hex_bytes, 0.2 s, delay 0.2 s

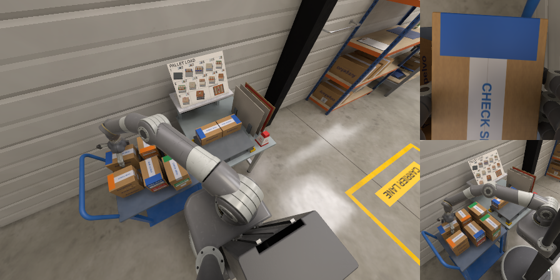R -605 859 455, -24 97 -10, -37 0 93, 115, tips 0 -75 176, 30 63 178, 0 63 178, -30 63 178. Base. Camera 1000, 0 82 57, 100 0 0

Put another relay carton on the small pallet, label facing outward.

8008008008008008005F78008457F68007987F88007977F880079C7F8800800800
